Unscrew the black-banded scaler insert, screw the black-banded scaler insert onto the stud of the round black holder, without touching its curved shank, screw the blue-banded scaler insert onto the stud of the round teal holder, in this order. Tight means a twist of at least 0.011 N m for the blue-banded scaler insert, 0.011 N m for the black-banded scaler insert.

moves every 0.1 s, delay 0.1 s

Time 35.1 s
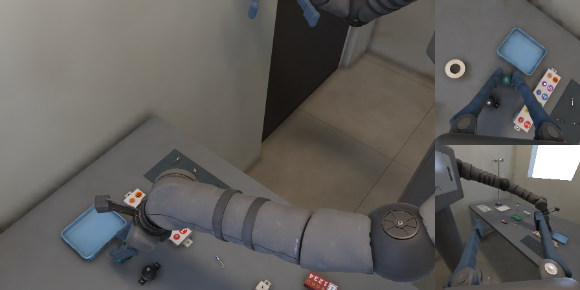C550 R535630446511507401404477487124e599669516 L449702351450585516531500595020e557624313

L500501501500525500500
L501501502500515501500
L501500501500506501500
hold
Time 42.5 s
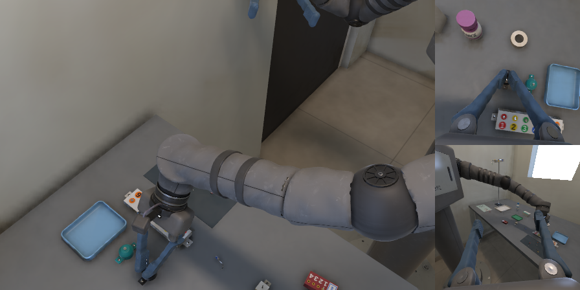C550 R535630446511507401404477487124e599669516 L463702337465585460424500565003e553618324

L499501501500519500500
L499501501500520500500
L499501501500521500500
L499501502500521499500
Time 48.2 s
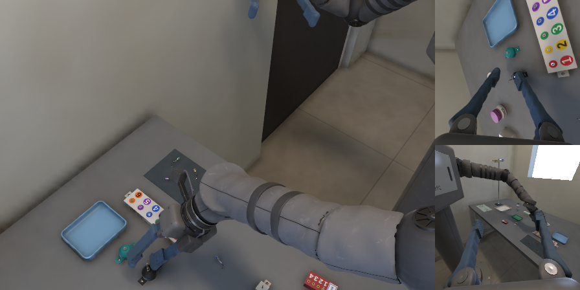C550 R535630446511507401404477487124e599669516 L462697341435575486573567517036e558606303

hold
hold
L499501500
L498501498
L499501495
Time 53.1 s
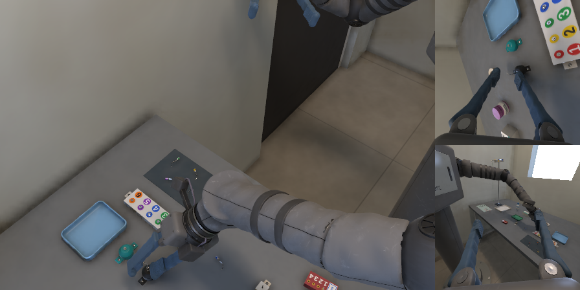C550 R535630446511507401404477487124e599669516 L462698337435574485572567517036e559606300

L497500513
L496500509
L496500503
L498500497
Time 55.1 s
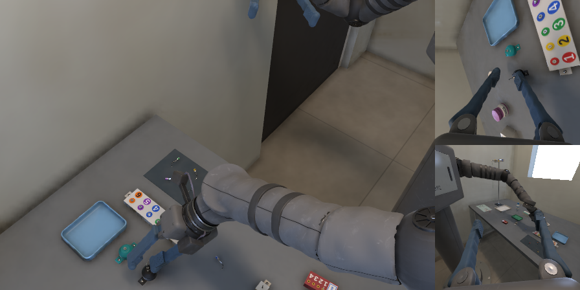C550 R535630446511507401404477487124e599669516 L462698340435574485572567517036e558607303

L498500497
L500500492
L501499488e503496493
L502500486e503495492
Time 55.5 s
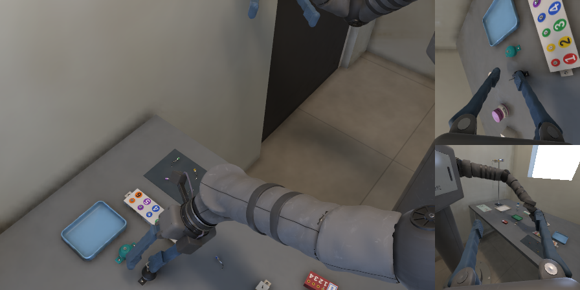C550 R535630446511507401404477487124e599669516 L462698338435575485573567517036e559607302

L502500489e503496494
L503500495
L502500502
L501500508
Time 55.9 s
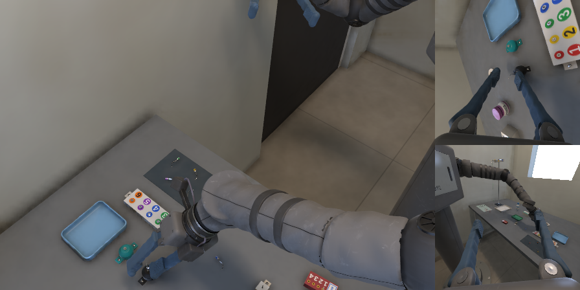C550 R535630446511507401404477487124e599669516 L462698337435574485572567517036e559606300

L499500513
L497500513
L496500509
L496500504
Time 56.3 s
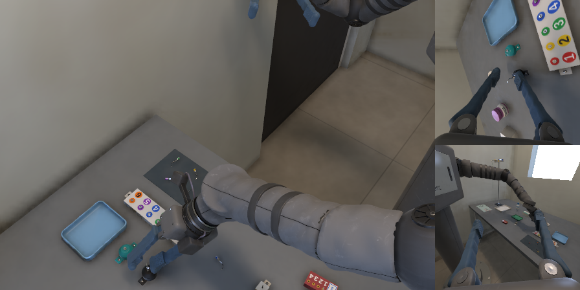C550 R535630446511507401404477487124e599669516 L461698341435574485572567517036e558606303

L498500497
L500500491
L501500487
L502501486
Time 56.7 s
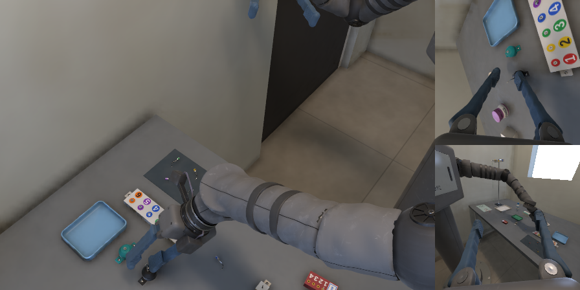C550 R535630446511507401404477487124e599669516 L462698338435575485573567517036e558606302

L502501490
L503501494
L502501502
L500500508
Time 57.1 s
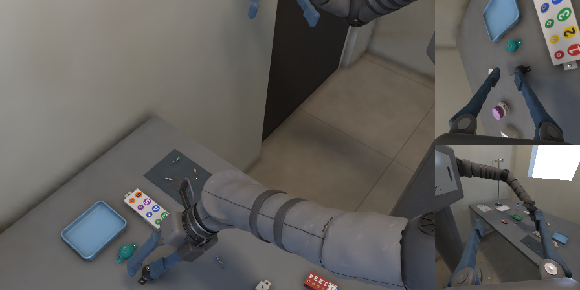C550 R535630446511507401404477487124e599669516 L462698336435574485572567517036e559606300

L498500513
L497500513
L496500509
L496500504
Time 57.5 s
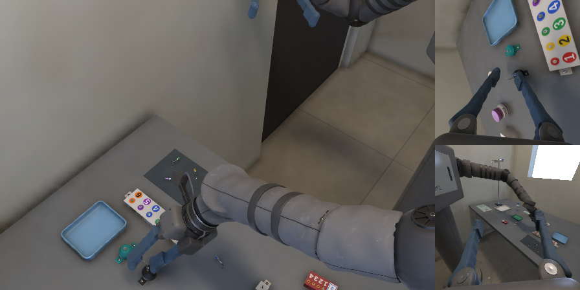C550 R535630446511507401404477487124e599669516 L462698340435574485572567517036e558606303

L497500497
L500500491
L501500487
L502500486
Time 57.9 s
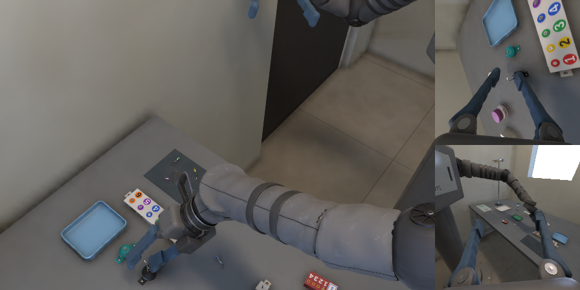C550 R535630446511507401404477487124e599669516 L462698338435575485573567517036e559607302

L502500490
L503500495
L502500502
L500500508
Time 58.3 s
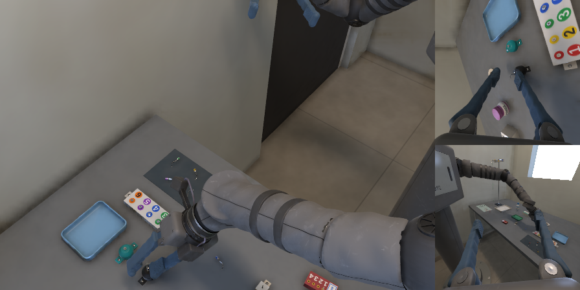C550 R535630446511507401404477487124e599669516 L462698337435574485572567517036e559606300

L498500513
L497500513
L496500509
L496500503
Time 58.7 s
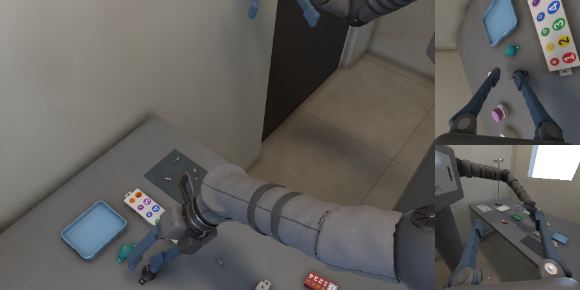C550 R535630446511507401404477487124e599669516 L462698341435574485572567517036e558607303

L498500496
L500500491
L501500487
L501500486
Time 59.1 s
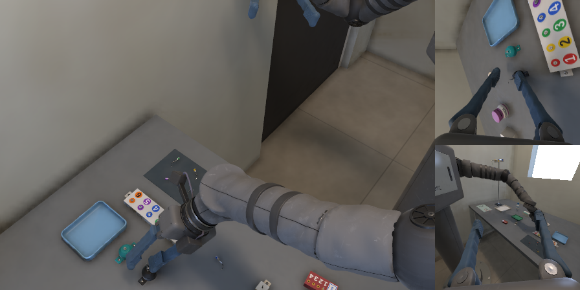C550 R535630446511507401404477487124e599669516 L462698339435575485573567517036e559607302

hold
L500500493
hold
hold
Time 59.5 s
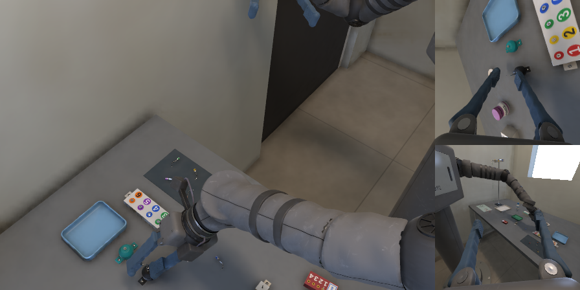C550 R535630446511507401404477487124e599669516 L462698336435575485573566517036e560607300

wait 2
L500499499
L501499500
L501499504
L500499509
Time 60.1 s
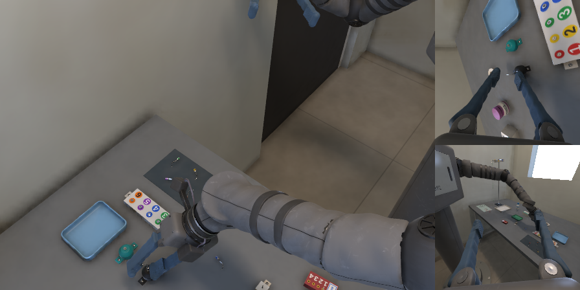C550 R535630446511507401404477487124e599669516 L462698336435574485572567517036e560607300

L499499513
L497500513
L496500509
L496500504
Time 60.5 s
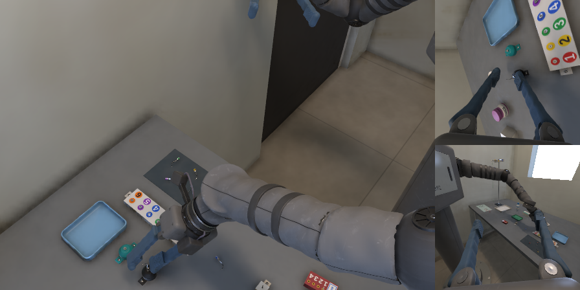C550 R535630446511507401404477487124e599669516 L461698340435574485572567517036e558607303

L498500497
L500500491
L501500487
L502500485
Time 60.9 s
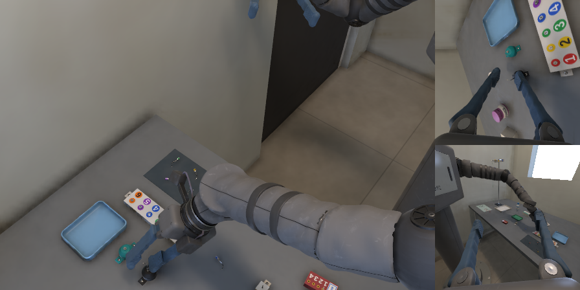C550 R535630446511507401404477487124e599669516 L462698339435575485573567517036e559607302

L501500488
hold
hold
hold
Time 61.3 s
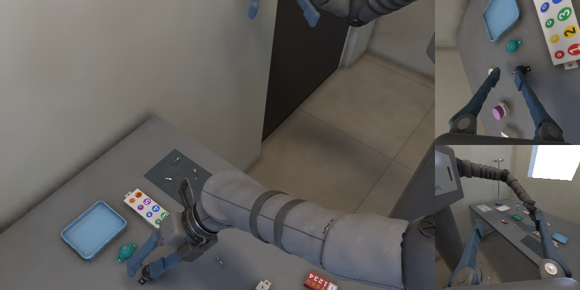C550 R535630446511507401404477487124e599669516 L462698336435575485573567517036e560607300

L500500499
L501500500
L501500504
L500500509
L499500513
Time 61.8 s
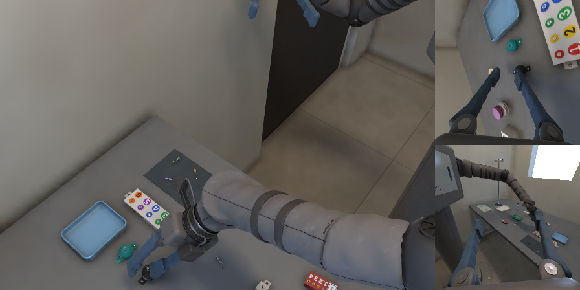C550 R535630446511507401404477487124e599669516 L462698337435574485572567517036e560607300

L497500514
L496500509
L496500504e497498507
L498500497
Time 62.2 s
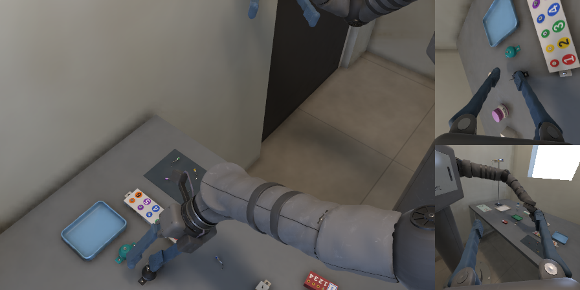C550 R535630446511507401404477487124e599669516 L461698341435574485573567517036e558607303

L500500491
L501500487
L502500486
L502500489
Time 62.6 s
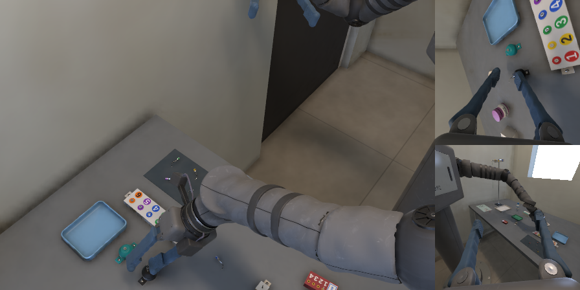C550 R535630446511507401404477487124e599669516 L462698338435575485573567517036e559606301

L502500495
L501500502
L500500508
L499500513
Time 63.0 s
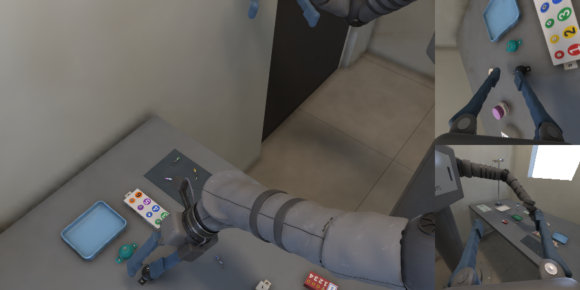C550 R535630446511507401404477487124e599669516 L462698337435574485572567517036e559606301

L497500513
L496500509
L496500504
L498500497
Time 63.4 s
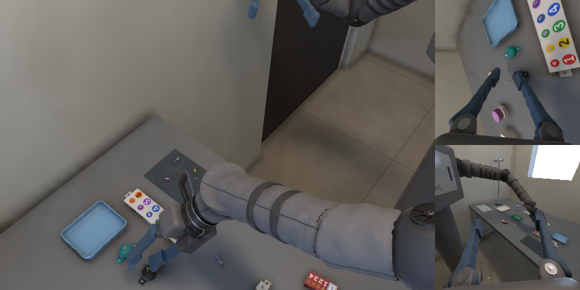C550 R535630446511507401404477487124e599669516 L461698341435574485573567517036e558607303

L500500491
L501500487
L501500486
L501500489
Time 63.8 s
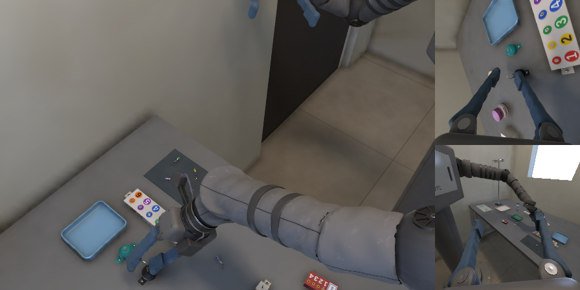C550 R535630446511507401404477487124e599669516 L462698338435575485573567517036e559606301

hold
L499500496
hold
hold
L500500499
